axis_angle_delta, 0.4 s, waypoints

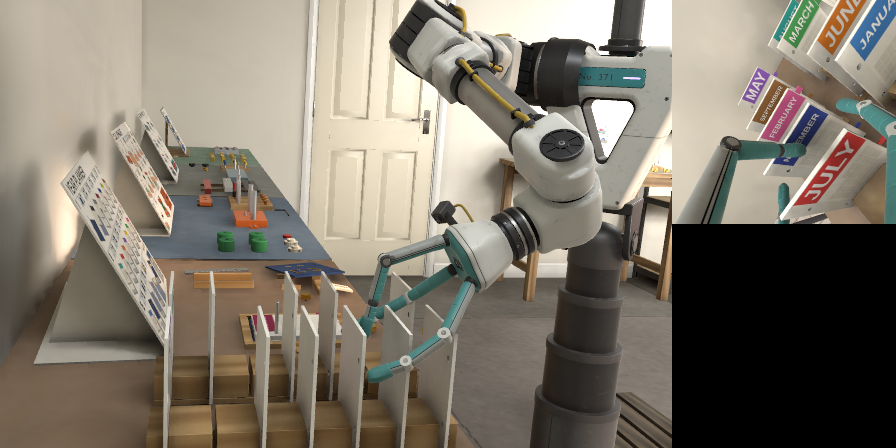R 736 -90 953, 62 -62 -48, -35 34 -88, 107, tips 0 23 184, 68 39 199, -68 39 199. Base. Camera 1400 330 1222, -82 -54 -19, -56 82 6

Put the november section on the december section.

position: 0.4 -0.5 -0.7; rotation: 0.64 0.21 0.74 0.2; gripper: 10.7; thumb: 0.0 0.0 0.0; index: 0.0 0.0 0.0; middle: 0.0 0.0 0.0
base: 0.0 0.0 0.0
